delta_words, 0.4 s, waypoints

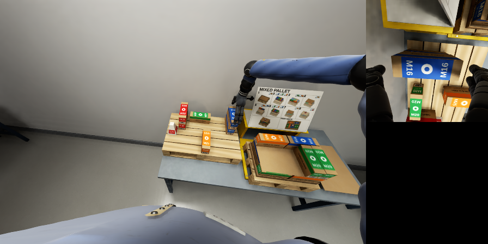R 398 720 700, -1 100 0, -11 0 -99, 152, tips 0 -107 167, 15 106 168, -15 107 168. Base. Camera 997, 0 77 64, 100 0 0

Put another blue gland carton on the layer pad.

R down 28 near 1 tipaway 0i500500500m500500500 B500500500
